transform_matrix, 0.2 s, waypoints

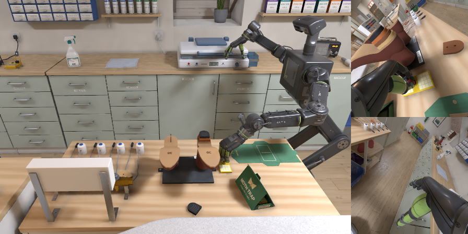R 426 -158 323, 0 0 -100, 100 0 0, 96, tips 15 -12 123, 21 106 124, 4 106 125, -13 107 122, -28 104 102. L 584 567 45, 6 1 -100, -97 -23 -6, 2, tips 15 -40 125, 22 -57 126, 4 -57 126, -13 -50 121, -27 -52 110. Base. Camera 809 1493 789, 1 -87 -49, -100 -1 0
right matrix: 0.000 1.000 -0.002 0.426 1.000 0.000 -0.001 -0.158 -0.001 -0.002 -1.000 0.323; gripper: 0.096; thumb: 0.015 -0.012 0.123; index: 0.021 0.106 0.124; middle: 0.004 0.106 0.125; ring: -0.013 0.107 0.122; little: -0.028 0.104 0.102
left matrix: 0.233 -0.971 0.055 0.584 -0.972 -0.233 0.014 0.567 0.000 -0.057 -0.998 0.045; gripper: 0.002; thumb: 0.015 -0.040 0.125; index: 0.022 -0.057 0.126; middle: 0.004 -0.057 0.126; ring: -0.013 -0.050 0.121; little: -0.027 -0.052 0.110
base: 0.000 0.000 0.000

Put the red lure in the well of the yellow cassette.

right matrix: 0.000 1.000 -0.001 0.427 1.000 0.000 -0.001 -0.158 -0.001 -0.001 -1.000 0.322
left matrix: 0.233 -0.971 0.054 0.585 -0.972 -0.233 0.013 0.568 0.000 -0.056 -0.998 0.042; gripper: 0.000; thumb: 0.016 -0.054 0.120; index: 0.020 -0.049 0.123; middle: 0.004 -0.052 0.124; ring: -0.013 -0.051 0.121
